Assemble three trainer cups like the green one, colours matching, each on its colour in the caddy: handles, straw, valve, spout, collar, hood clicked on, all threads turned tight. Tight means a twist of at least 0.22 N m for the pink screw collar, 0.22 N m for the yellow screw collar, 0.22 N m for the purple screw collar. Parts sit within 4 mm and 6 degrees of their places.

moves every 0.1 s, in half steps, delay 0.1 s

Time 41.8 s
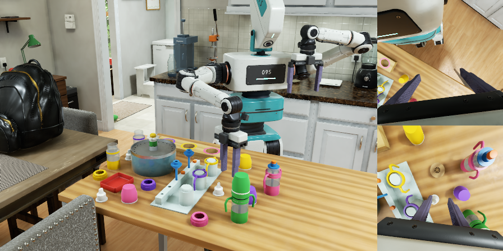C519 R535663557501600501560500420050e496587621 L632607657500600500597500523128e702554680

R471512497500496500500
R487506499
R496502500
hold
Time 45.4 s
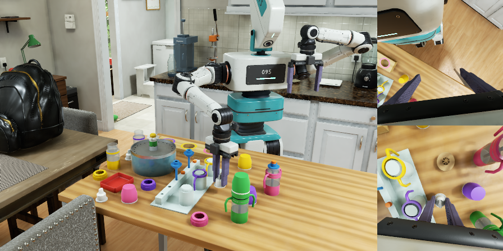C519 R530666557500600500564500423032e494588622 L632607657500600500597500523128e702554680

R572400503
R594418503
R607434502e573464479
R616452503
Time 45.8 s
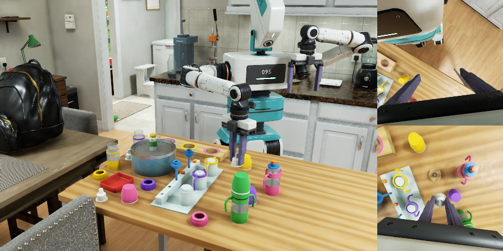C519 R550647558500600500564500423032e506579618 L632607657500600500597500523128e702554680

R618468504
R612484504
R596496502
R567506501
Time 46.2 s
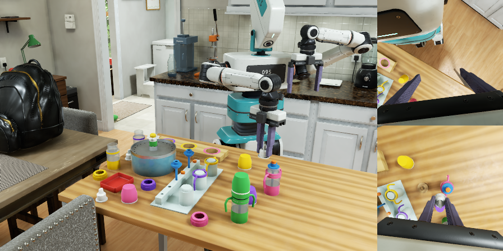C519 R574642559499600501564501423032e525578615 L632607657500600500597500523128e702554680

R539510501
R517506500
hold
hold
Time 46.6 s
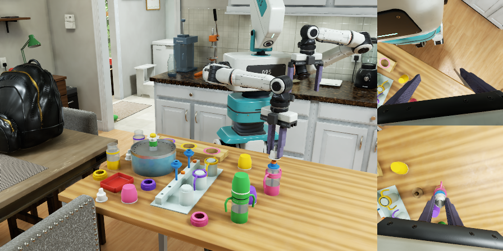C519 R580644559500600500564500423032e530578615 L632607657500600500597500523128e702554680

hold
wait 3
R498514501
R499528503
R499532503
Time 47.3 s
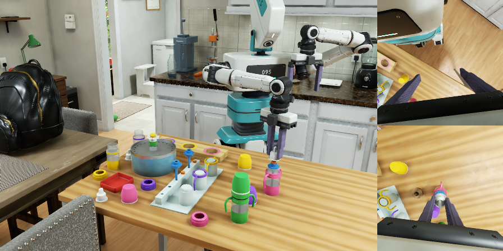C519 R579647559500600500564500423032e529580614 L632607657500600500597500523128e702554680

R500530500
R500524500
R500520500
hold
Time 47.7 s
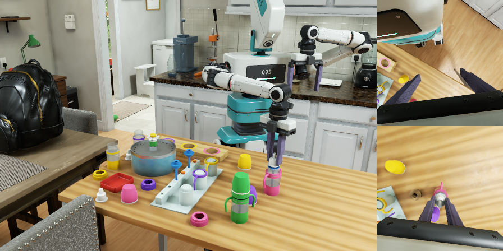C519 R579652559500600500564500423032e529582614 L632607657500600500597500523128e702554680

hold
hold
R500500500498500501515
hold
hold
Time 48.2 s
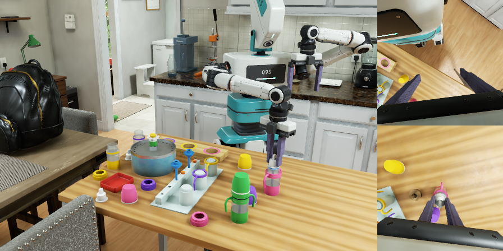C519 R579653559500600499564500423032e528582614 L632607657500600500597500523128e702554680

hold
hold
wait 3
R500484500
R500466500500500500529
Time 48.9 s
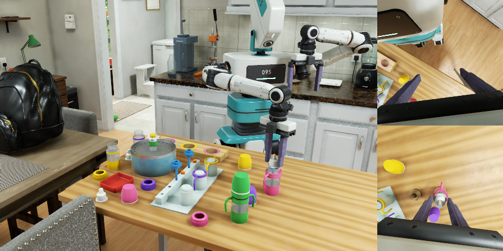C519 R579652559499600499564500423047e528582614 L632607657500600500597500523128e702554680

R498454501500498500500
R489452500497494503500
R458462498491486510500
R422476495485478517500
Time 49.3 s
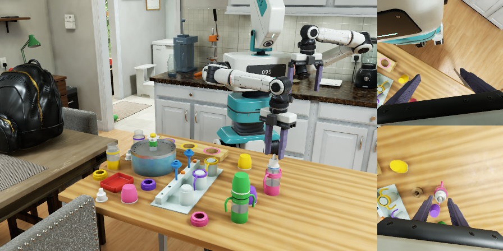C519 R577643559498600497567500425070e525577615 L632607657500600500597500523128e702554680

R395488486482474518500e418472516
R383496476480474519500
R381502466479474517500
R385508456480474515500
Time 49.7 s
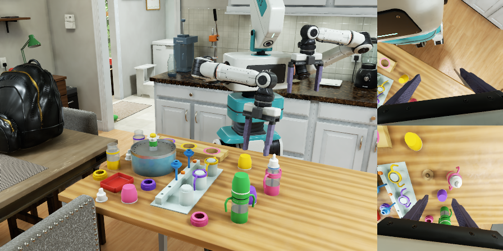C519 R554640555486597481580500440076e506573620 L632607657500600500597500523128e702554680

R389514445480474515500
R396518436477474513500
R404526427477474512500
R411530419476476510500
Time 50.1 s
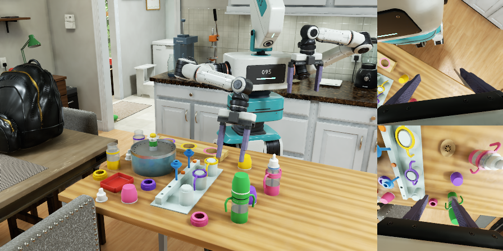C519 R530644542483591462591499458076e491577625 L632607657500600500597500523128e702554680

R422538413476476510500
R432546411475476508500
R442556411476476505500
R455566415476478505500e509544490
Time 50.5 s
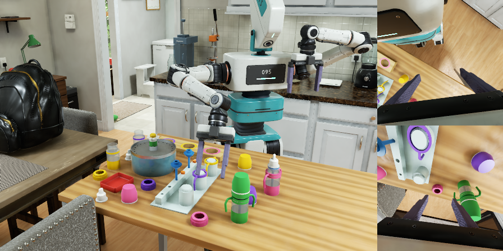C519 R513653523486581443597500475076e487586626 L632607657500600500597500523128e702554680

R470572432480482504500e516546487
R486570454484484502500e516546491
R496552474487490501500
R502534488493494499500
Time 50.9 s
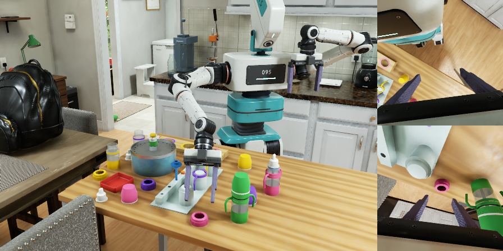C519 R507667511492573433599500488076e490593624 L632607657500600500597500523128e702554680

R503516497497498499500
hold
hold
hold
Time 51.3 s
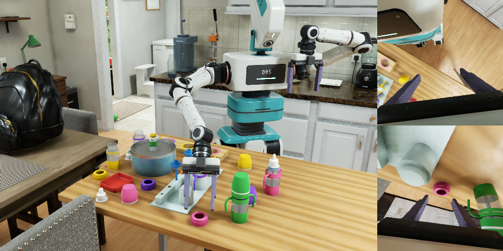C519 R507671509493571430600500490076e491596623 L632607657500600500597500523128e702554680

hold
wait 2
R502514499498500501500
R502528499
R500540500
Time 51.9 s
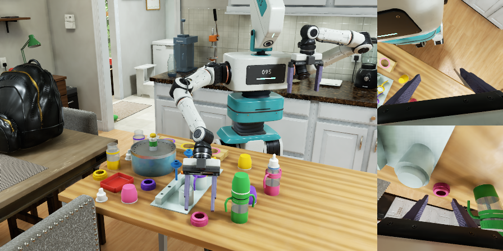C519 R507674509493571430600500490076e491598623 L632607657500600500597500523128e702554680

R500540500
R500532500
R500520500
hold
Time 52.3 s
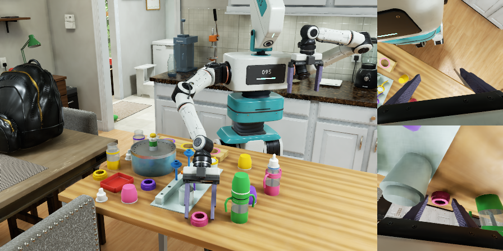C519 R507681509493571430600500490076e493601622 L632607657500600500597500523128e702554680

R502502499
hold
R501500502500500500475
R501500502
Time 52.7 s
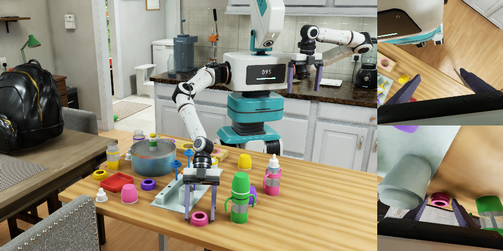C519 R507681509493571430600500490076e494601622 L632607657500600500597500523128e702554680

R500500500
hold
hold
hold
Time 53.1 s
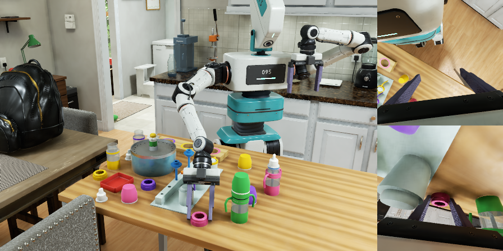C519 R507681509493571430600500490059e494601622 L632607657500600500597500523128e702554680

hold
hold
hold
R500500500500500500490
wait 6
R500484500 L492502486504492500460
R501462502500498500500 L484506470512482504460
R505432513500492500500 L473518448520466507460
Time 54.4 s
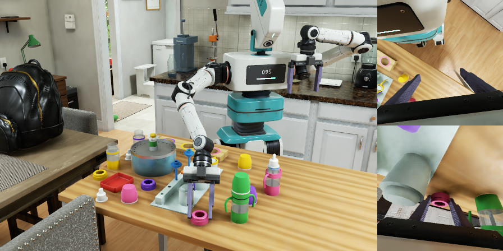C519 R508679509493570429600500491058e493601623 L631607655499600503596500527128e701554679

R511408528500488500500 L463532431526452511500
R523400547500484500500 L456544423528444517466
R535406566502480499500 L455554421528442521500e482542456
R549418577502476499500 L453560420528440526500e489548463
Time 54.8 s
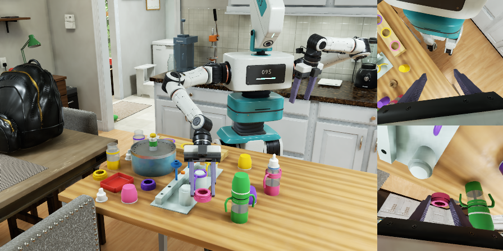C519 R511659517500570429600500501058e482591629 L622615639485597521580500560088e695559668

R560430584500476500500 L452562418525440529500
R571442584500476500500e462476544 L451566416519440531500
R583450583502474499500 L451568416515440533500
R592460579502474499500 L454570413512438536500
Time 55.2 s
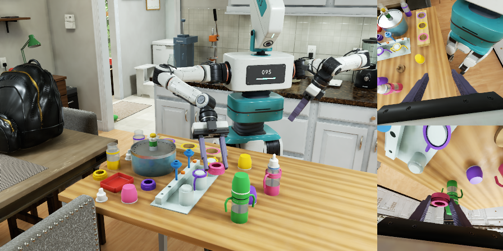C519 R525644535513570430598500519058e471585640 L611629621454585524546499589075e694571660

R601468574502472499500 L455570410509438537500
R610474563502472499500 L456572408502440538500
R615480555500472500500 L456574408499440539500e517578510
R619488544500472500500e534478467 L460576406496438538500
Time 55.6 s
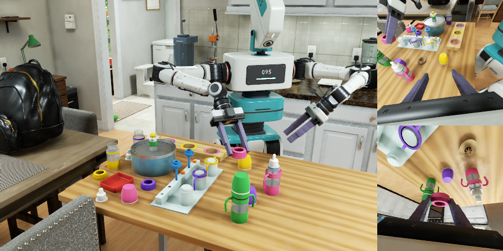C519 R551637552529570435591500541058e471582640 L600648599424565498497500600075e697593659

R620494536502472499500 L464578405492438538500
R611500524502474499500 L466578406486440536500
R594504514500476500500 L470576409485444532500
R565506506499480498500 L473568418483450528500
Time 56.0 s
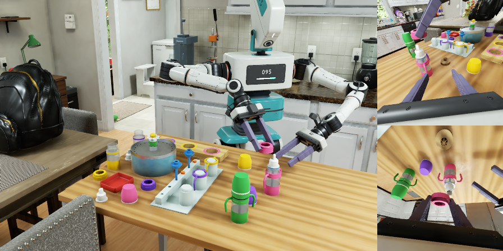C519 R573636557539571442583500556058e479578633 L593663581418545463459500591075e696608661

R535506501499484498500 L479560433486458523500
R513504501 L490544454489470515500
R504500500 L495526472492480507500
L498510486
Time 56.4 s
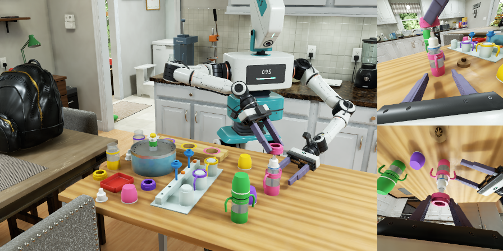C519 R580637558545570445577500564058e484579629 L590675569426529439436499577075e686633665

hold
hold
hold
hold
R497520499 L490500491
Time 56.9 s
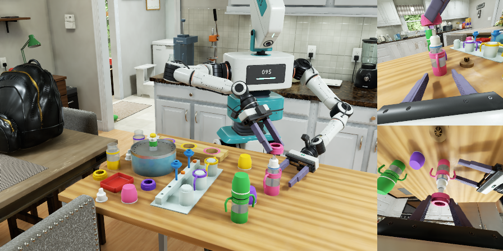C519 R580637558545570445577500563058e484579629 L589675568427528437434500576075e684635666

R497540499 L477500481
R497556499e504516494 L464498469498498501500
R497560499 L457498463
R500550500 L455500464500500500500
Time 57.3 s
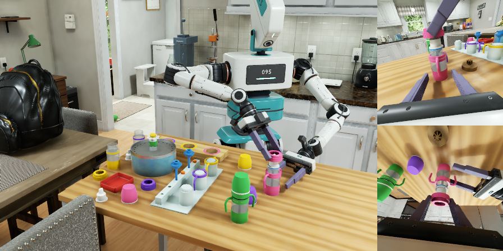C519 R580647558545570445577500563058e484581629 L583675563428527436434500575075e679636663

R500536500 L460500465
R500526500 L470500473
R501522502 L482500483
R500514500 L493500492
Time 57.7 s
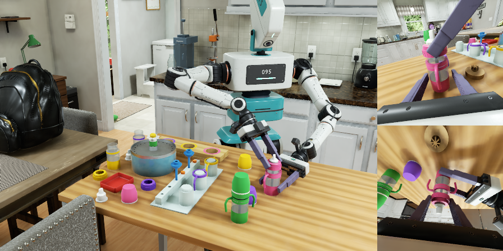C519 R579654558545570445577500563058e485585628 L576675556427527437434500575075e667637658

R500504500
L500500500
L500500500500500500473
L500502500
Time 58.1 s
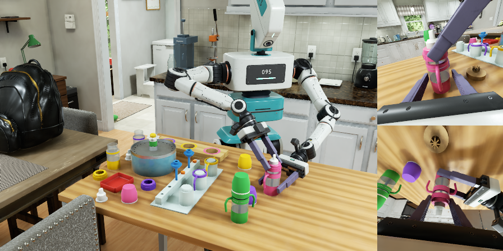C519 R580655558545570445577500563058e485586627 L575675555428527437434500575075e666637657

hold
hold
hold
hold
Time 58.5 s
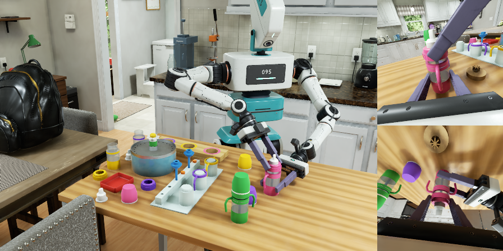C519 R580655558545570445577500563058e485586627 L575675555428527437434500575056e666637657

hold
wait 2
R500502500503498501514
hold
R500502500500500500500
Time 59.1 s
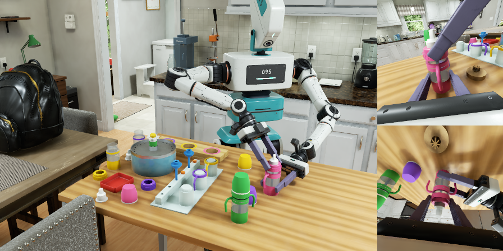C519 R580655558545571446577500564058e485586627 L575675555428527437434500575056e666637657

hold
hold
hold
R500498500503502501500
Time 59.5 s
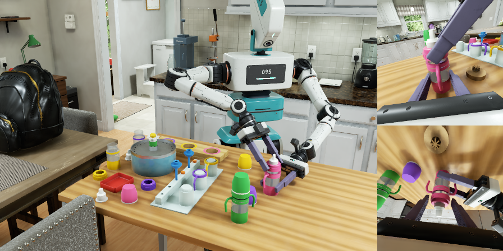C519 R579656558545570445577500564072e485586627 L575675555428527437434500575056e666637657

R500498500506508504500
R499498498510514509500
R498500496523526514500
R498500496534538521500
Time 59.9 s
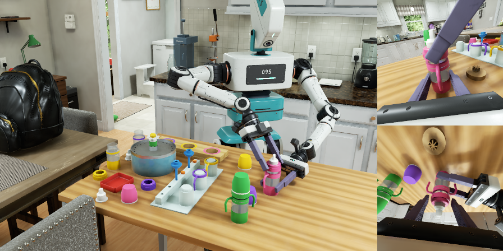C519 R579656557534578448584499554072e491583624 L575675555428527437434500575056e666637657

R499502498544544523500
R499504498548546522500
R499504503550546517500
R499504507549548510500
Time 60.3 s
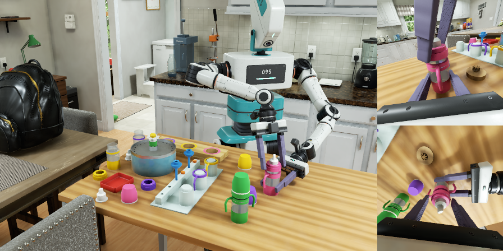C519 R579656557509595469596500526072e507579618 L575675555428527437434500575056e666637657

R497504508545544505500
R499502507538534502478
R499502503522520500500
hold
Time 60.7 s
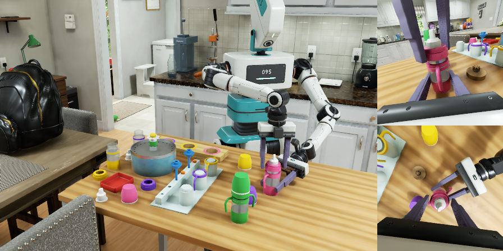C519 R579657559501600500600499497072e528583614 L575675555428527437434500575056e666637657

hold
hold
hold
hold
R499498498500500500491
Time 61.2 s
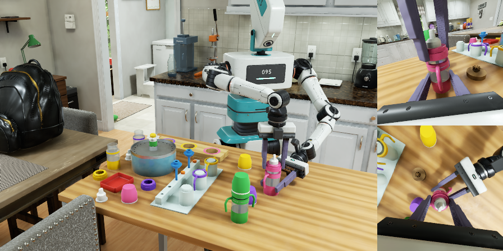C519 R579657559500600500600500496058e528583614 L575675555428527437434500575056e666637657

hold
L500500500
hold
R500500500500504500500
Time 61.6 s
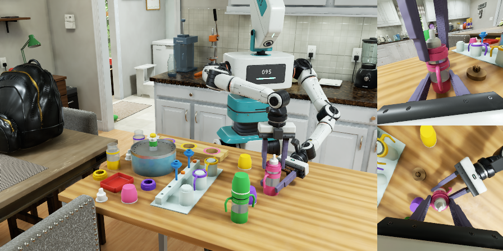C519 R579657558500600500600500496058e528583614 L575675555428527437434500575056e665637657

R500500500500524500500
R500500500498548501500
R500500500498574501500
R500500500500596500500
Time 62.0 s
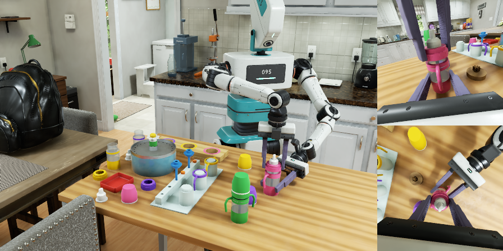C519 R579657559500600500593500462058e528583614 L575675555427527437434500575056e665637657

R499500498500606500500
R499500498500608500500e503488503
R500500500500610500500
R500500500500610500500
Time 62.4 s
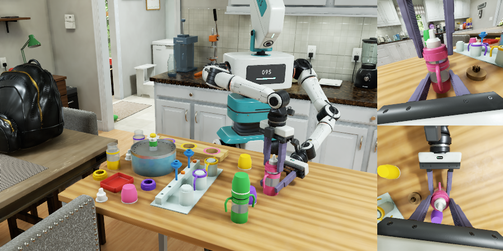C519 R579657558500600500545500411058e529581614 L575675555428527437434500575056e665637657

R500500500500608500500
R500500500500608500500
R500500500500608500500
R501500502500608500500
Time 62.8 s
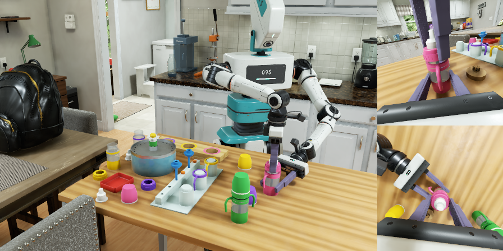C519 R579657558500600500455500411058e529580614 L575675555428527437434500575056e666637657

R499500503500608500500
R499500503500608500500e507484501
R500500500500608500500
R501500502500608500500
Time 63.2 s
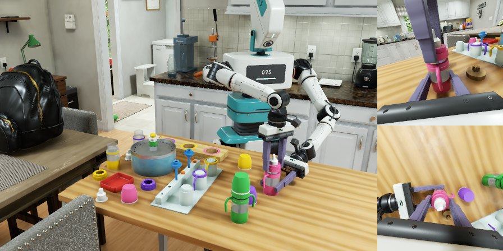C519 R579657558500600499407500463058e530578615 L575675555428527437434501575056e666637657

R501500502500608500500
R501500502502608499500
R501500502502608499500
R501500502500608500500
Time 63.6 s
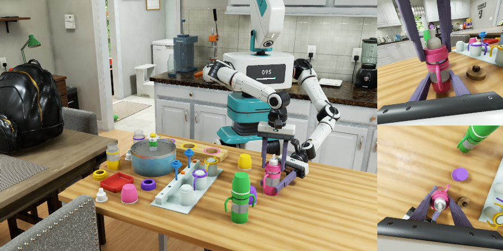C519 R579657558500600500410500544058e531577615 L575675555428527437434500575056e666637657

R501500502500608500500
R501500502500608500500
R500500500500608500500
R500500500500606500500
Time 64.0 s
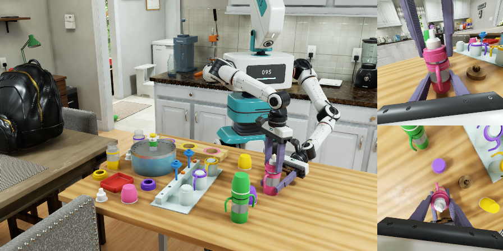C519 R579658558500600500481500598058e533575616 L575675555428527437434500575056e666637657

R500500500500590500500
R501500502500568500500
R501500502500538500500
R500500500500514500514
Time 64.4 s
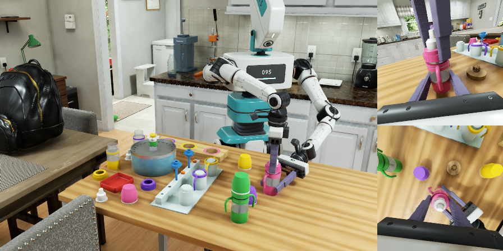C519 R579658558500600500531500595058e533574616 L575675555428527437434500575056e666637657

R502500499
R502500499500498500500
R500500500500478500500
R500500500500454500500
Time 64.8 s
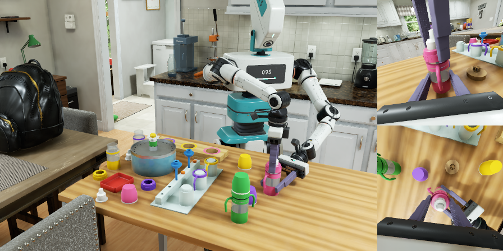C519 R579658558500600501527500596072e534574616 L575675555428527437434500575056e666637657

R498500501500426500500
R500500500500404500500
R500500500500396500500
R500500500500394500500
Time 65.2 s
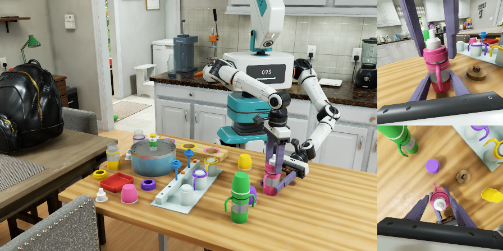C519 R579658558499600500462500592072e532576615 L575675555428527437434500575056e666637657

R500500500500394500500
R499500498500394500500
R500500500500394500500
R500500500500394500500
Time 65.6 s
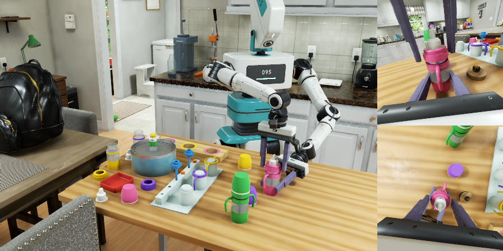C519 R579658558499600500407499536072e531578615 L575675555428527437434500575056e666637657

R500500500500394500500
R500500500500394500500
R500500500500394500500
R498500501500394500500
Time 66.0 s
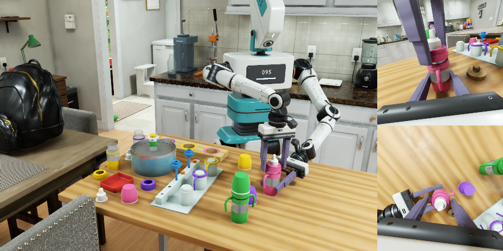C519 R579658558499600499410499457072e530580614 L575675555428527437434500575056e666637657

R500500500502394499500
R500500500502394499500
R502500499500394500500
R500500500500394500500
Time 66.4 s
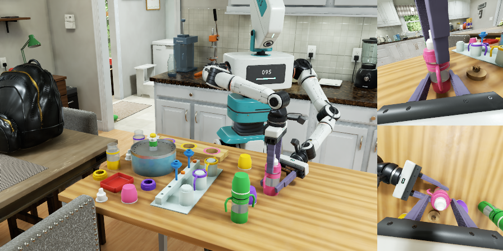C519 R579658558500600500460500408072e529581614 L575675555428527437434500575056e666637657

R501502502500394500500e498500501
R500500500500394500500
R500498500500394500500
R500500500500394500500
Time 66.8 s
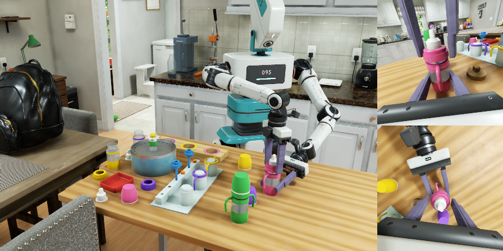C519 R579657558500600500548500413072e528583614 L575675555428527437434500575056e666637657

R500502500500394500500
R500500500500398500500
R497500499500416500500
R500500500500440500500
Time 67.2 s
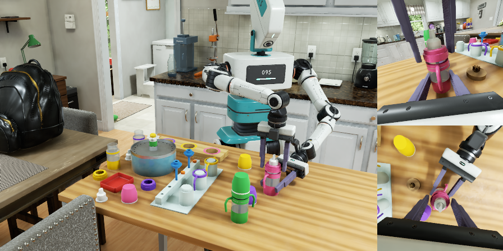C519 R579658558500600500593499462072e528584614 L575675555428527437434500575056e666637657

R500500500500468500500
R500500500501488502479
hold
R500500500500500500500
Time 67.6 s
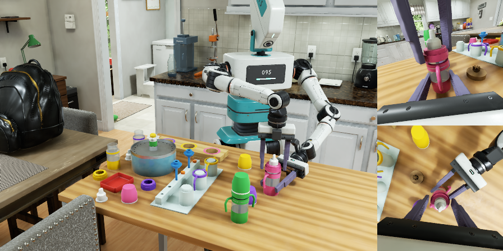C519 R579658558500600500599500483062e529584614 L575675555428527437434500575056e666637657

hold
hold
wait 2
R500500500500522500490
R500500500500546500500
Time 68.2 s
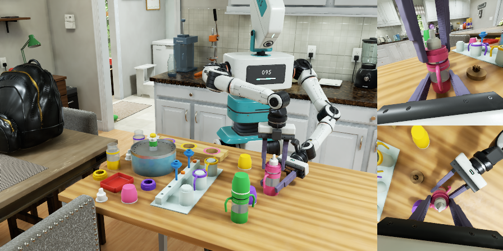C519 R579658558500600500598500481059e528584614 L575675555428527437434500575056e666637657

R500500500500570500500
R500500500500590500500e499490503
R500500500500600500500
R501500502500600500500
